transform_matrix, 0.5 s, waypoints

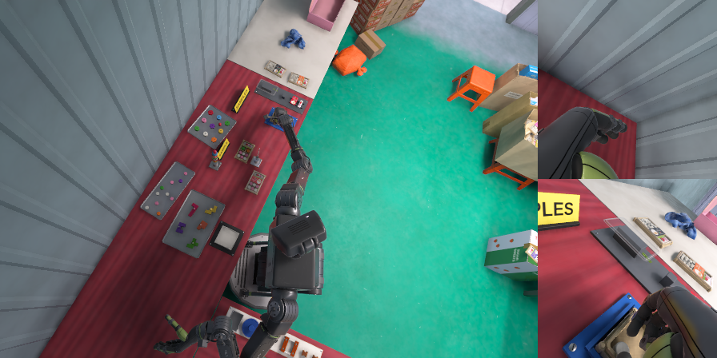R 82 -850 20, 10 -5 -99, 0 -100 5, 8, tips 18 30 106, 17 64 108, 6 43 72, -10 41 62, -21 40 57. L 477 323 425, 93 -33 -18, -23 -88 42, 96, tips 15 12 123, 21 -106 124, 4 -106 125, -13 -107 122, -28 -104 102. Base. Camera 289 178 1761, -11 -34 -93, -99 -7 14
right matrix: 0.995 0.004 0.103 0.082 0.009 -0.999 -0.048 -0.850 0.103 0.048 -0.994 0.020; gripper: 0.008; thumb: 0.018 0.030 0.106; index: 0.017 0.064 0.108; middle: 0.006 0.043 0.072; ring: -0.010 0.041 0.062; little: -0.021 0.040 0.057
left matrix: 0.291 -0.229 0.929 0.477 0.351 -0.878 -0.326 0.323 0.890 0.421 -0.175 0.425; gripper: 0.096; thumb: 0.015 0.012 0.123; index: 0.021 -0.106 0.124; middle: 0.004 -0.106 0.125; ring: -0.013 -0.107 0.122; little: -0.028 -0.104 0.102
base: 0.000 0.000 0.000

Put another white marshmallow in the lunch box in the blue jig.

right matrix: 0.995 0.004 0.103 0.082 0.008 -0.999 -0.047 -0.849 0.103 0.048 -0.994 0.027; gripper: 0.012; thumb: 0.017 0.028 0.106; index: 0.018 0.067 0.107; middle: 0.006 0.043 0.074; ring: -0.010 0.040 0.066; little: -0.021 0.039 0.059
left matrix: 0.291 -0.229 0.929 0.476 0.352 -0.877 -0.326 0.323 0.890 0.422 -0.175 0.425
